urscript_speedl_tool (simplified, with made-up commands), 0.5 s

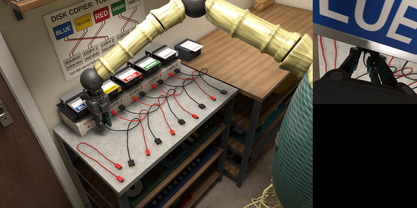R -288 807 830, -1 100 0, 70 1 71, 23. Camera 861, -5 65 76, 100 7 0

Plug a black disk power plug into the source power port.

speedl(in_tool([0.005, -0.001, 0.003, -0.01, -0.02, 0.02]), a=5)
rq_move(255)
